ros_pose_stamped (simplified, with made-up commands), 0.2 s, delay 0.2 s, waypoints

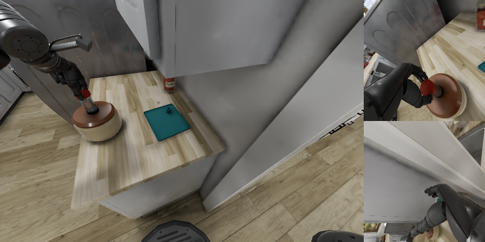R 249 -191 541, 79 61 -2, 56 -74 -37, 96, tips 15 -12 123, 21 106 124, 4 106 125, -13 107 122, -28 104 102. L 630 207 202, 1 2 -100, -98 -17 -1, 40, tips 14 -17 124, 24 -72 126, 6 -72 125, -10 -42 56, -22 -41 51. Base. Camera 181 -24 460, 66 -22 -72, -26 -96 6
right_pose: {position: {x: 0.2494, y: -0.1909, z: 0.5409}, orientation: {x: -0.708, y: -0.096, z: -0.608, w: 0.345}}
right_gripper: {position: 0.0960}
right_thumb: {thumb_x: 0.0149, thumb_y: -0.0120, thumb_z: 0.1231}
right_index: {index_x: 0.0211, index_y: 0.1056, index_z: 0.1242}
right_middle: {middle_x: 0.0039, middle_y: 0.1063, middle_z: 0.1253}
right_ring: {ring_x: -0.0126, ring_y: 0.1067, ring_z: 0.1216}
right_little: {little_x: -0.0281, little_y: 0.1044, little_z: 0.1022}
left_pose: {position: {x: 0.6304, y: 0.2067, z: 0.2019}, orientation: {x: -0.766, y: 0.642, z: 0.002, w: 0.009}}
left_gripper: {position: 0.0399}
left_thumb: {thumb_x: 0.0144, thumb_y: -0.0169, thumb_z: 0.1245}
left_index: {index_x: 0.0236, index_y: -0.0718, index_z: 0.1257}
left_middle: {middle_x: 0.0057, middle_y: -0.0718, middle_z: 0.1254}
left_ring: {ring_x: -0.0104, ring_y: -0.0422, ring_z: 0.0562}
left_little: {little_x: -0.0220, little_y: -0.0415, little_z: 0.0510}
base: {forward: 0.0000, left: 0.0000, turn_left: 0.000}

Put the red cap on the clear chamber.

right_pose: {position: {x: 0.2492, y: -0.1910, z: 0.5409}, orientation: {x: -0.708, y: -0.097, z: -0.608, w: 0.345}}
left_pose: {position: {x: 0.6299, y: 0.2066, z: 0.1904}, orientation: {x: -0.766, y: 0.642, z: 0.003, w: 0.010}}
left_gripper: {position: 0.0259}
left_thumb: {thumb_x: 0.0161, thumb_y: -0.0324, thumb_z: 0.1224}
left_index: {index_x: 0.0227, index_y: -0.0643, index_z: 0.1243}
left_middle: {middle_x: 0.0056, middle_y: -0.0643, middle_z: 0.1234}
left_ring: {ring_x: -0.0106, ring_y: -0.0424, ring_z: 0.0560}
left_little: {little_x: -0.0208, little_y: -0.0396, little_z: 0.0524}
base: {forward: 0.0002, left: 0.0001, turn_left: 0.000}
